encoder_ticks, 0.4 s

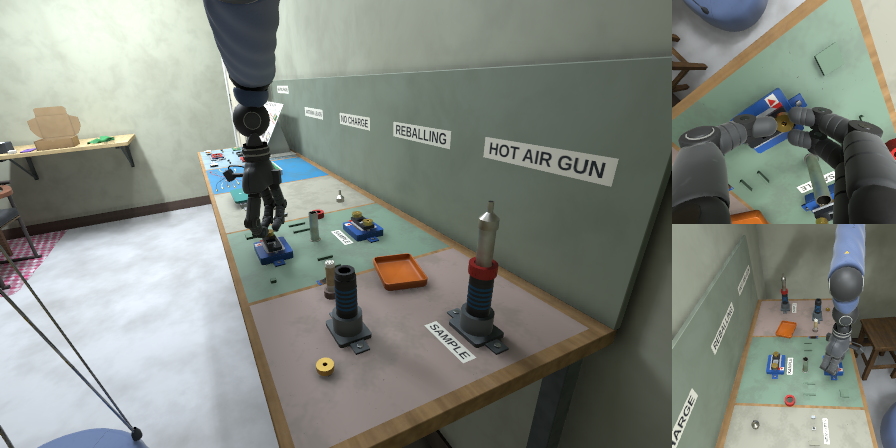R joints 86 31 -104 108 -76 -8 119, 680 -98 46, 0 0 -100, 69 73 0, 12, tips 0 -20 159, 15 14 161, -15 16 161. Torso joints 751. Base. Camera 465 -853 383, 43 81 -39, 87 -49 -6
3029,2402,866,3276,1185,1957,3407,12,0,-20,159,15,14,161,-15,16,161,751,0,0,2048

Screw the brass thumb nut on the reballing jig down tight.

3000,2408,907,3273,1156,1943,3895,0,0,-4,149,15,0,152,-15,1,152,751,0,0,2048
